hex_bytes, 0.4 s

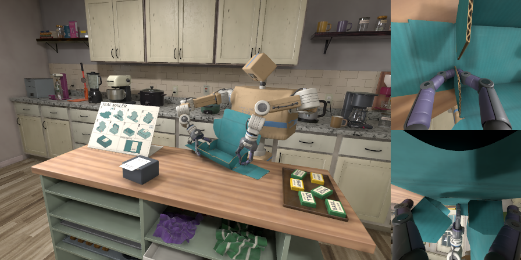R 92 434 1117, 62 61 -49, 63 -1 78, 126, tips 0 -89 137, 0 103 129. L 258 449 1005, -17 97 20, -75 -26 62, 0, tips 0 5 144, 0 -7 145. Base. Camera 468, 1 27 96, 100 -3 0

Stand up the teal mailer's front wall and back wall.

8038117EB80080A7E900080086482680074E87F800800800800800800FFF800800800800800800800800800
